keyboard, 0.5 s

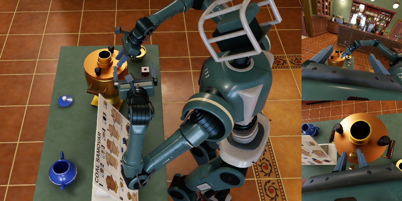R -139 1172 1224, -55 83 -11, -21 -1 98, 31. L -57 905 906, -12 7 99, 99 -3 12, 110. Base. Camera 1462, 0 76 65, 100 0 0

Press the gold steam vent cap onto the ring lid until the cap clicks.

R> a1 r5 w1
